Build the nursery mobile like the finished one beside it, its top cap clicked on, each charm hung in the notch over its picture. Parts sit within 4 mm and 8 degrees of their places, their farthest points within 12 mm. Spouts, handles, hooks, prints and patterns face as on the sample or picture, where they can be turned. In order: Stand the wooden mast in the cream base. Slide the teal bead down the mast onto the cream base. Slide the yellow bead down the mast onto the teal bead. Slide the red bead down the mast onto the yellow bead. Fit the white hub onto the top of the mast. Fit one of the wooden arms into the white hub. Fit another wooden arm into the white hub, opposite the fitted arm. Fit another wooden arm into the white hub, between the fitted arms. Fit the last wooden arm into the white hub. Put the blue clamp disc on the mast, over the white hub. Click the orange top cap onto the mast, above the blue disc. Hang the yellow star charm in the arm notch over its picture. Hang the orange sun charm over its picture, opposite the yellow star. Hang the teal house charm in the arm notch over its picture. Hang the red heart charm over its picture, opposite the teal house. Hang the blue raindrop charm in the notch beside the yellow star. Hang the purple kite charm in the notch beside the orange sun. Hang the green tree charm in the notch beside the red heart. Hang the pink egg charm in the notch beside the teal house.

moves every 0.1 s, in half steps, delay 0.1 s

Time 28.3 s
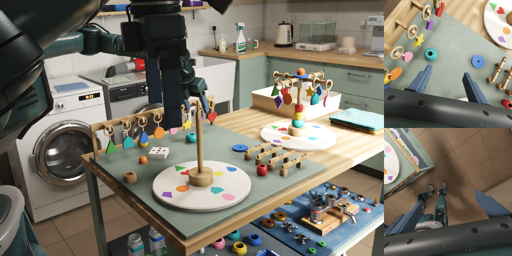C520 R489535367501600500528500404110e465504299 L501592548524584549589500455064e417527537

L477576585551450480500
L476572572544460487500
L480560551530476493500
L487544530514490497500
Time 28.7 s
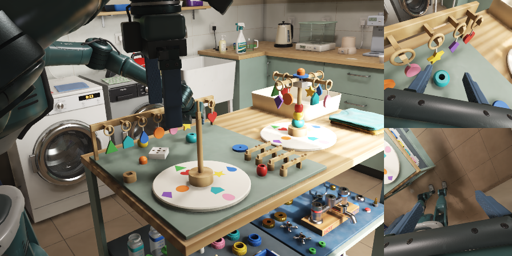C520 R489535367501600500528500404110e465504299 L496608564513562577599499484064e424538532

L493522513
hold
hold
L501518499500498500500
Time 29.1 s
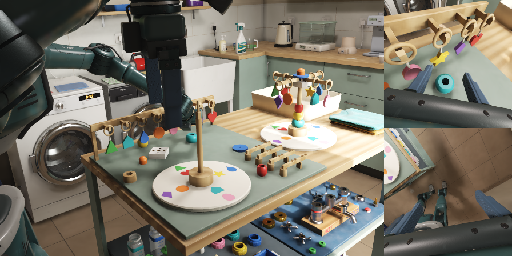C520 R489535367501600500528500404110e465504299 L495611566513561579599499485064e424539531

L503536500e518516484
L500540500501500501500
L500536500
L500534500
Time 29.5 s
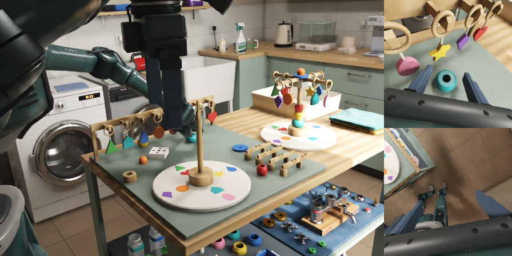C520 R489535367501600500528500404110e465504299 L495618566512560579599500486064e427542529

L501530499
L500518500
hold
hold
